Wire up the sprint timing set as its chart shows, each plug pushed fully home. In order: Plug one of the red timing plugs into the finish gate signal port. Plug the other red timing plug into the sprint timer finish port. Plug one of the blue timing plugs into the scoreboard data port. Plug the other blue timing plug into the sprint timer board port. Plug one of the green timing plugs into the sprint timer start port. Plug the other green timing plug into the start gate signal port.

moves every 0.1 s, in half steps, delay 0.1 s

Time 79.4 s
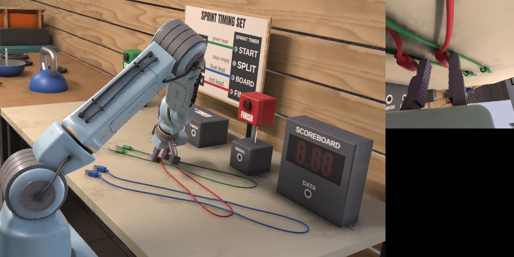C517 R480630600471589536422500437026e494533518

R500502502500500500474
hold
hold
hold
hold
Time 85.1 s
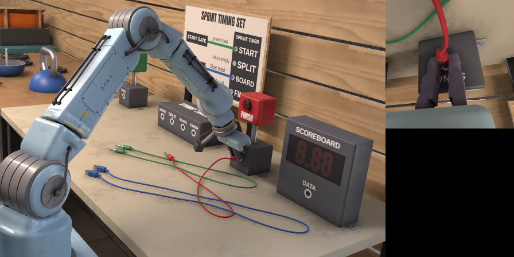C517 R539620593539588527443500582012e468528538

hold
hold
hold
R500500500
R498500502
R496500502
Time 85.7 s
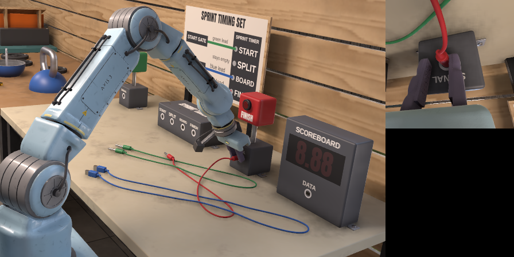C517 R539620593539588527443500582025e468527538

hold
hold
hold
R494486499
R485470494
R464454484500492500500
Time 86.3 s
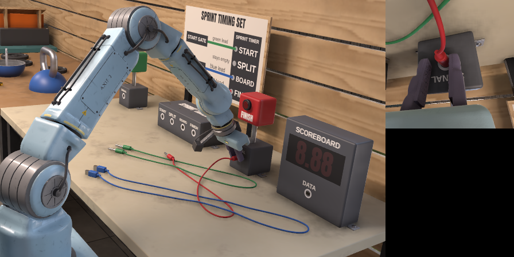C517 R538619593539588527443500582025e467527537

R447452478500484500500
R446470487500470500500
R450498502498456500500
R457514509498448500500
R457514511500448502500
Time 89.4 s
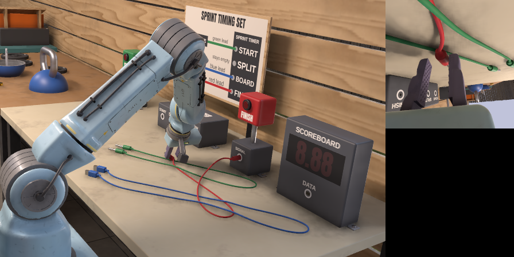C517 R489628604476588541414500449025e493533519

hold
hold
R500500500500500500474
hold
hold
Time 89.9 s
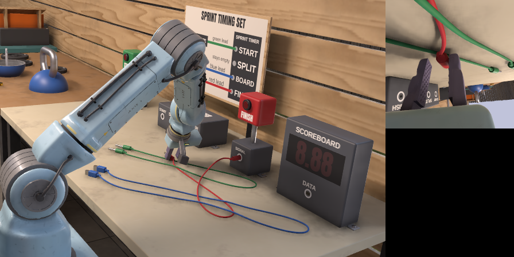C517 R490629604476588541414500449025e493533519

hold
hold
hold
hold
hold
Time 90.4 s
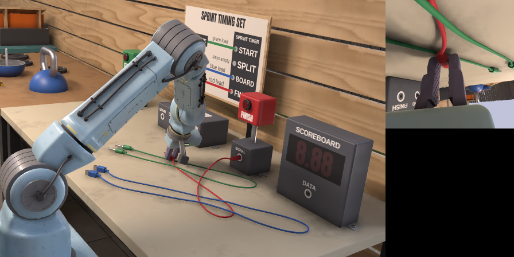C517 R490629604476588541414500449013e493533519

hold
hold
R500484500
R500468502500504500500
R501450506500514500500
R501442512500524500500
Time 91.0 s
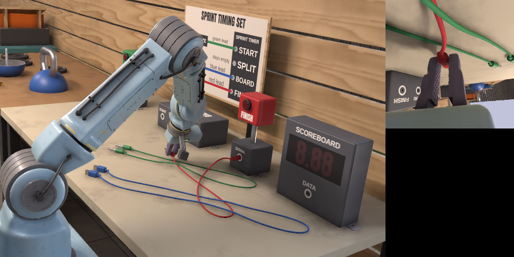C517 R490625604478588541412500452012e492532518

R504458518500536500500
R505482524500546500500
R505494526500550500500
R505496522500550500500
R507496521500550498500
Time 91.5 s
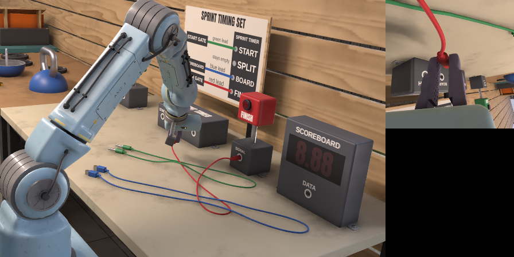C517 R491617610494588547401500488012e479523522

R507496521500550498500
R505496522500550498500
R507498521500552500500
R507500523500552500500
R509502525500550498500
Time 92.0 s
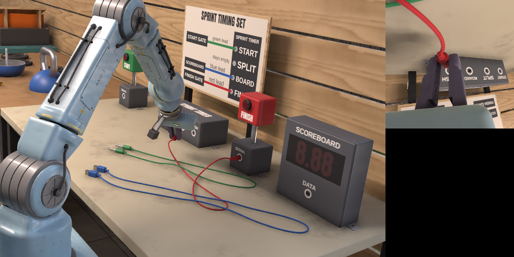C517 R492616615516588544407499536012e460520533

R512506529500550498500
R514510533500550498500
R517516536500548500500
R517518536500542500500
R515516526500532498500
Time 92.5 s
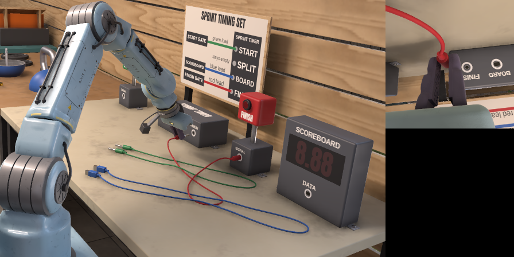C517 R496619624534588532432499573012e442528549

R510512519500520498500
R505506509500510500500
hold
hold
hold
R496500515
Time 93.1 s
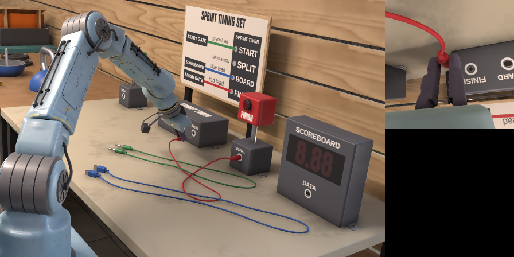C517 R498621627539588527443500582012e437535556

R492500529
R491500539500500498500
R493498539
R502500532
R513500521
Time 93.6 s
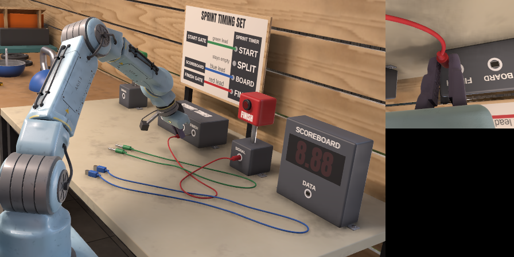C517 R496621634539588527442501582012e436540560

R518500514502500500500
R518500512
R518500514
R518500514
R520500514
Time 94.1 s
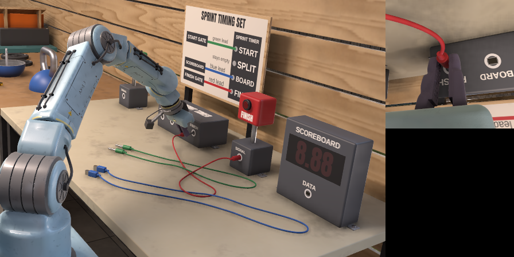C517 R500621639540588528443500582012e440544562

R522500515
R520500514
R524500517
R518500512
hold
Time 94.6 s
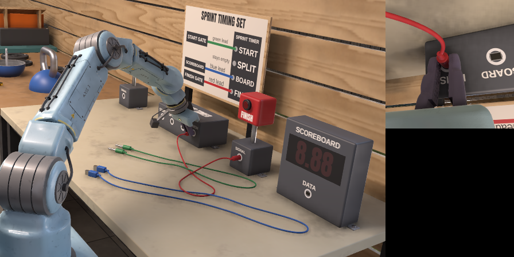C517 R504621642539588527443500582012e443547564

hold
R504500501
R500500500
R498500498
hold
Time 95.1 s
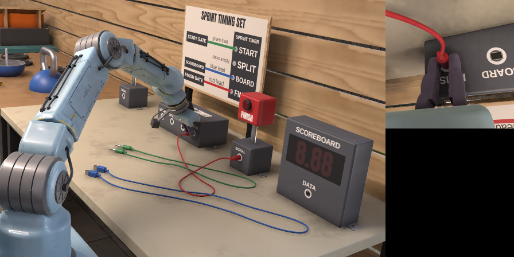C517 R504621642539588528443500582012e443547564

hold
R498500498500502500510
hold
hold
hold
hold
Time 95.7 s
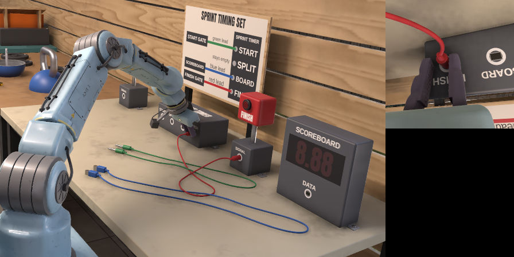C517 R504621642540588528443500582022e443547564

R500500502
R499500504
hold
hold
hold
R494490497
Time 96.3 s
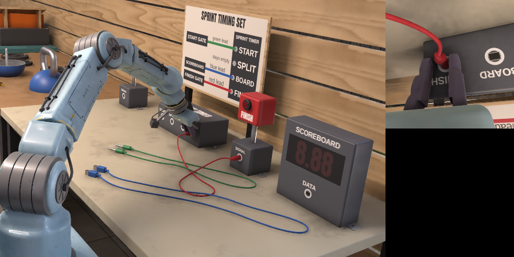C517 R504621642540588528443500582022e443547564

R487480494e481486494
R471470481
R454468471
R447464466
R449468466
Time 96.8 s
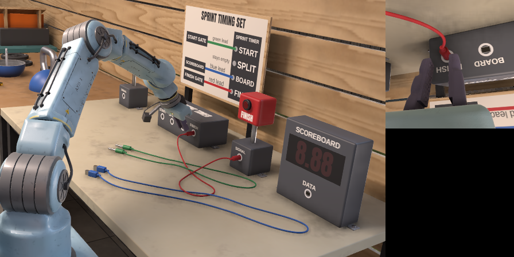C517 R496614638540587528443500582022e436541561

R463478474
R476484483
R489494491
hold
hold
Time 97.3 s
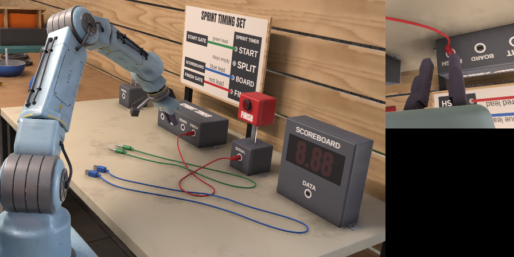C517 R489610632540587528443500582022e429533555

hold
hold
B500494500
B500484500
B500472500
B499461500
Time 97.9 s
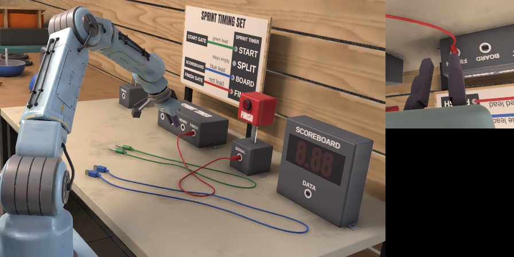C517 R491610629540588527443500582022e431533553

B499453501
B500446501
B499440500
B499437500
B499436501
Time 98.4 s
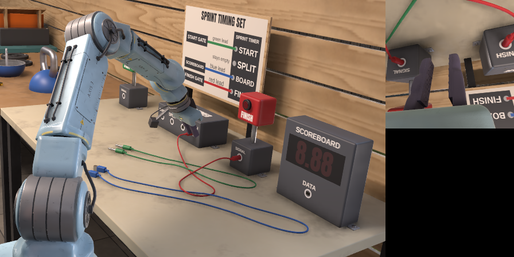C517 R507610606540588528443500582022e445533531

B499438501
B499441500
B499447500
B499455500
B499464501
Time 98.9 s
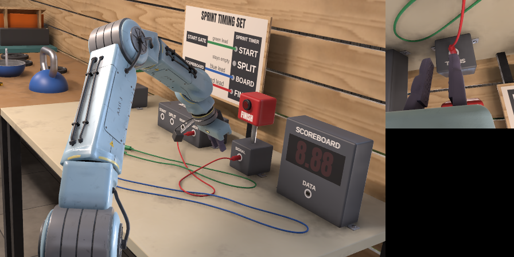C517 R525610579540588528443500582022e464533504

B500474501
B500485500
hold
hold
hold
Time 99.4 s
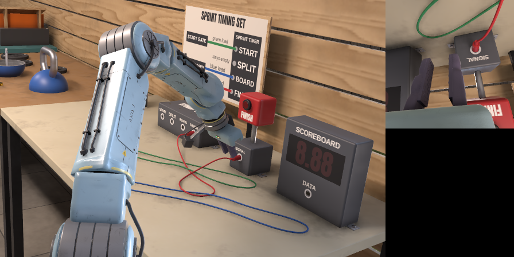C517 R530610572540588528443500582022e471533494

hold
hold
hold
R492502499500494500500
R480502500500484502500
R464504500502472502500
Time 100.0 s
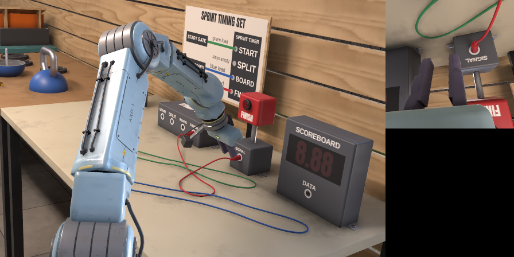C517 R530610572539588528441500581022e471532494

R452506500502462504500
R441508497502456504500
R437508498502452504500
R433508498503450506500
R433508498501450506500
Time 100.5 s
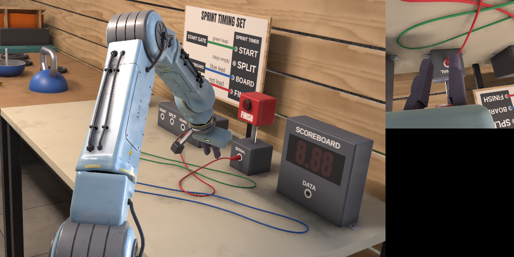C517 R516612571524588542417497555022e476525486

R435508498500450504500
R433508496501450506500
R435508496501450506500
R435508496499450506500
R433510494499450506500
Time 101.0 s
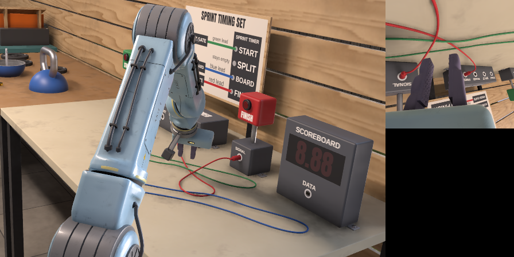C517 R498614571498588548401492511022e489522480

R435508494499450506500
R435508494499450504500
R437510494499450504500
R435510492497450506500
R437508492497450504500
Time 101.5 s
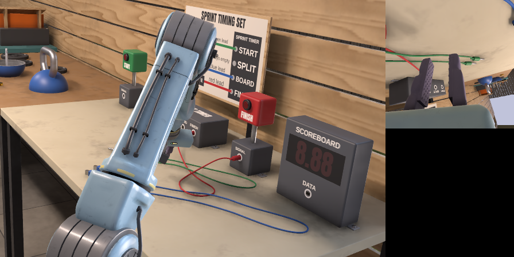C517 R480616569474588540407488464022e499526481

R437508492497450504500
R435510492497450504500
R437510492495452505500
R437508492494452503500
R440508491496452502500
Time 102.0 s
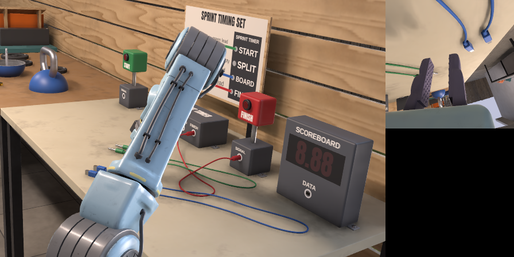C517 R462618566456588520434483427022e503534487

R446508491496456502500
R461506493498468500500
R475502497498480500500
R490500497
hold
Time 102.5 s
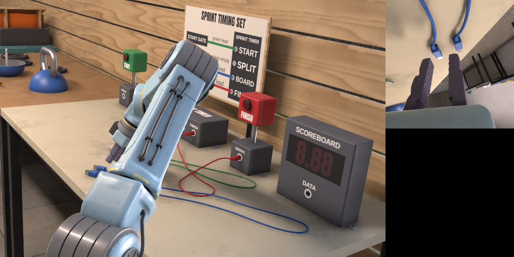C517 R450620564451587501463480409022e500541494

R500500500500500500500
hold
R498502500
R486504498
R471510495500502500500
